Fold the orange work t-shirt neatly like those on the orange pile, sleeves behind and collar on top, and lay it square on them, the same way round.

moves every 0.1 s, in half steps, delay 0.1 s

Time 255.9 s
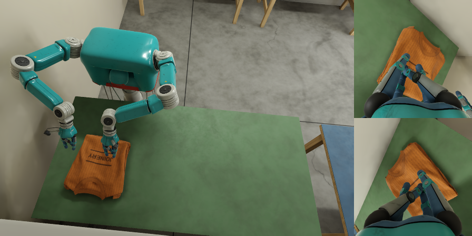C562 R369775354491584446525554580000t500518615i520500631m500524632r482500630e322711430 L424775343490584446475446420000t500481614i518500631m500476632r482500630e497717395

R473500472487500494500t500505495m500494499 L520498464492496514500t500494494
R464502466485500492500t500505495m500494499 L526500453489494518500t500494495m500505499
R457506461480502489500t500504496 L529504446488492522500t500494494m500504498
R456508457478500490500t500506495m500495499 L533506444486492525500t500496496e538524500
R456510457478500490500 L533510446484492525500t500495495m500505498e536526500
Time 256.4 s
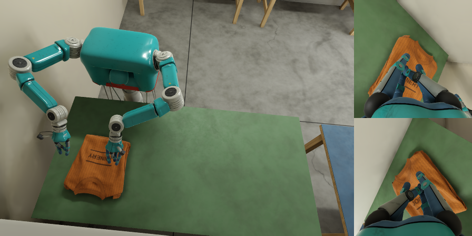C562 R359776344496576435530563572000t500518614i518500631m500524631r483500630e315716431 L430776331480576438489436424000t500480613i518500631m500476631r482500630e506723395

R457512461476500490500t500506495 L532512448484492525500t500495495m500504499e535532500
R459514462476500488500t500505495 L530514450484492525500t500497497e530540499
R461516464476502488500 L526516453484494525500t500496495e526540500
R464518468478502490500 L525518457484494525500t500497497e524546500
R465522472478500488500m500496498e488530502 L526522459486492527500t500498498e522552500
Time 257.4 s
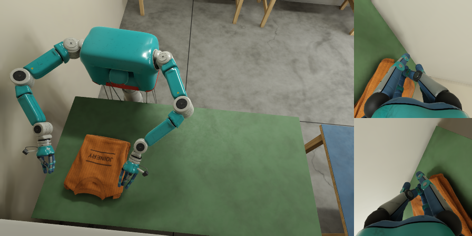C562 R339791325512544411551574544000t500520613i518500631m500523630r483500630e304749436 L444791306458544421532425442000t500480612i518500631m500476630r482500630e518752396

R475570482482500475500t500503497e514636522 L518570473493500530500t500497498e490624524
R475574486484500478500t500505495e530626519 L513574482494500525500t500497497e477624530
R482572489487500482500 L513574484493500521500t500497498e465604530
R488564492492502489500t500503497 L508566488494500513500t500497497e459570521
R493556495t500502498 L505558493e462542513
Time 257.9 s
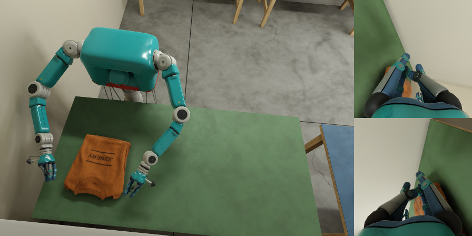C562 R334811320520529406564568535000t500521612i518500631m500524630r483500630e311777439 L448811300449529419549432445000t500480613i518500631m500476630r482500630e512779403

R497542496498500498500 L501542496e468522505
R500530498 L502530498t500498498
R500514500t500503497 L500514500t500497497m500503499
Lt500498498
Lt500497497
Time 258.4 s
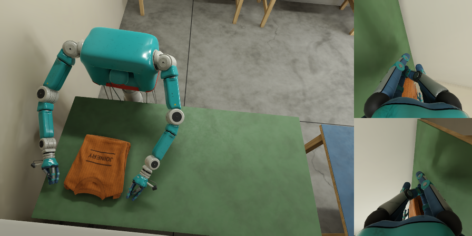C562 R333821319520528406565568534000t500520612i518500631m500524630r483500630e316782438 L448821299449527419549432446000t500480612i518500631m500476630r482500630e506783403

Lt500498498
Rt500503498 Lt500497497
Rt500503497 Lt500498498
Rt500503497 Lt500497497
R500494502 Lt500498498
Lt500497497
Lt500498498
Lt500497497
Rm500496500 Lt500498498m500504500
Lt500497498
R502496502 L498498502t500498498
R506498501 L494500503t500497497
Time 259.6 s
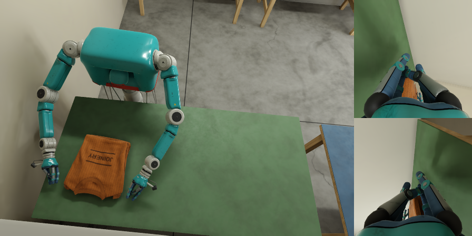C562 R333820320520528406565568534000t500520612i518500631m500524631r483500630e316782438 L448820299449527419549432446000t500480612i518500631m500476631r482500630e506782403

R510498500 L491502506t500497497m500504499
R513498502 L489502506
R514498502 L487502506
R514498502 L487502506t500498498
R514498500t500503498m500496499 L489502506t500497497
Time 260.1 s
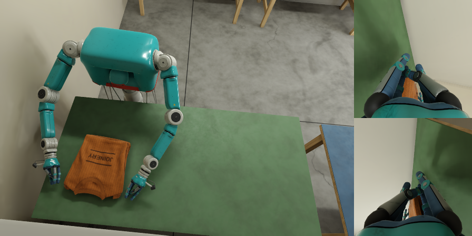C562 R336821319520528406565568534000t500520612i518500631m500524631r483500630e318783438 L445822300449527419549432446000t500480612i518500631m500476630r482500630e504784404

R514496500t500503497 L489500504t500498498
R514496500t500503497 L487498504t500497497
R514496502t500504495m500496499 L487498504t500498498
R514496502t500503497 L487498506t500497497
R514496500t500502498 L489498504t500498498
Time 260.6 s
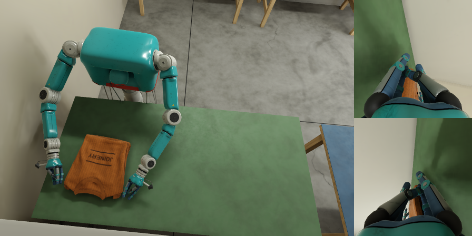C562 R340821319520528406565568534000t500520612i518500631m500524631r483500630e319784438 L442823300449528419549432446000t500480612i518500631m500476630r482500630e502786405

R514496500t500503498 L487496504t500497497
R514496498t500502498 L487496504t500498498m500503499
R514496500t500503497m500497499e514514502 L487496504
R514496500e514514502 L489496504
R516496499 L487496504e487510506
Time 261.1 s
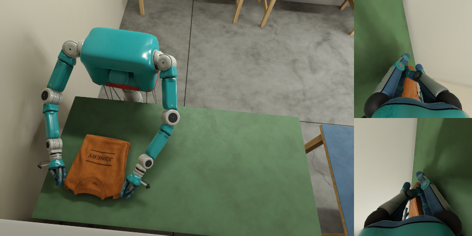C562 R343821318520528406566567534000t500520612i518500631m500524630r483500630e322787438 L438823301449528419549432446000t500480612i518500631m500476630r482500630e499786405

R514494498t500502498m500496499 L487498504m500504500
R514496500t500503497m500496500 L487498504t500497497
R514496500t500503498 L487494504t500497498
R514496500t500504497m500495500 L487494504t500496497m500505500
R516496499t500504497 L489494504
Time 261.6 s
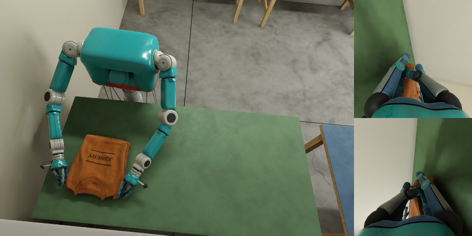C562 R347820318520528406565568534000t500520612i518500631m500524631r483500630e325788437 L434823302449528419549432446000t500480612i518500631m500476631r482500630e496788406

R516496499t500504497 L487494504t500496497m500506499
R514496500t500506495m500491498 L487494504m500508499
R514496500t500506495m500490499 L489494504t500495496m500509499e485508507
R514496500t500504496m500490498e518512501 L490494504m500509499
R514496500m500491499e518512501 L492498503t500495496m500511498
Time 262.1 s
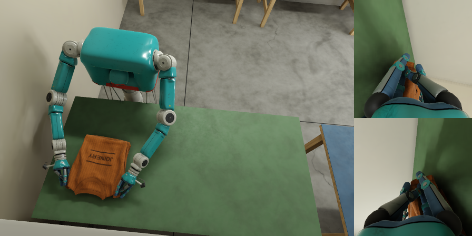C562 R350820317520528406565568534000t500519614i518500631m500523631r483500630e328790437 L431822302449528419549432446000t500480613i518500631m500475632r482500630e493790407

R510500500t500506495e510508500 L494498503m500511498
Re506504499 Lt500494495m500512497
Rm500491498 L496498503m500512497
Rt500507494m500490498 Lm500513497
Rt500506495
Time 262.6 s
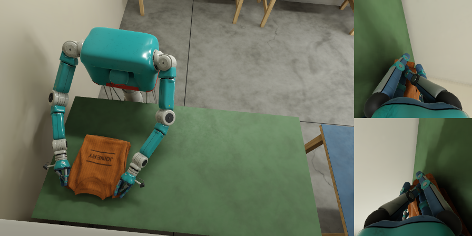C562 R351820317520528406565568534000t500517616i518500631m500522632r483500630e329791437 L431822303449528419549432446000t500481614i518500631m500477632r482500630e493790407

Lm500513497
Rm500489497 Lm500514496
Rm500489497
Lm500515496
Rt500507494m500490497
Rt500507494 Lm500515496
Rt500507494m500489497 Lm500516496
Rt500507494m500489497
Lm500517495
Lt500494495m500519495
Rm500488497 Lm500519494
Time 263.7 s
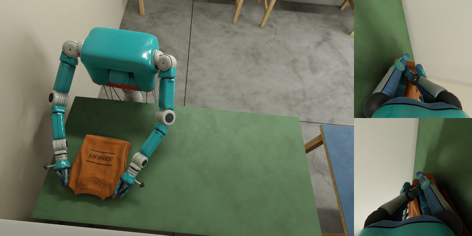C562 R351820317520528406565568534000t500517615i518500631m500521631r483500630e329791437 L430822303449528419549432446000t500482615i518500631m500479631r482500630e493790407

Lt500494495m500520494
Rm500487497 Lm500520494
Rm500486496 Lt500494495m500521493
hold
Rm500485496 Lt500494495m500522493
Lt500494495
Rm500485495 Lm500522493
Rm500484495 Lt500494495m500522492
Lt500495496m500523492
Rm500484495
Rm500483495 Lm500523492
hold
Lm500524491
Rm500482494
hold
Rm500481494 Lm500524491
hold
Rm500481494 Lm500525491
Rm500480494 Lm500525490
hold
Rm500480493 Lm500526490
Rm500480493
hold
Rm500479493 Lm500526490
hold
hold
Lm500527489
Rm500478492
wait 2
R498498502m500478492 L502498500m500528489
R494496503 L504498499
R489496504m500477492 L508496499
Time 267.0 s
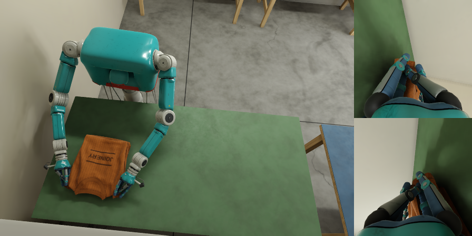C562 R351820317520528406565568534000t500517616i518500631m500519631r483500630e329791437 L431822302449528419549432446000t500483616i518500631m500481631r482500630e493790407

R483496505 L510496500
R481494505m500483495 L512496500m500525490
R479492506m500494498 L514498500m500508498
R481494505m500497499 L516498497m500503499
R481496505 L516498499m500503499
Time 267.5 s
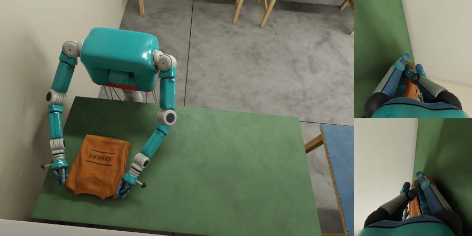C562 R346820318520528406565568534000t500518615i518500631m500522631r483500630e324789438 L434822302449528419549432446000t500483616i518500631m500479631r482500630e495789406

R480496503m500497500 L516498499t500495496m500504499
R480496503t500506495m500498500 L514498500t500495496m500503500
R480498503 L516498499m500506499
R481500505m500493499 L518500501t500495496
R483504505t500503497m500494499 L518500501t500494495m500505499
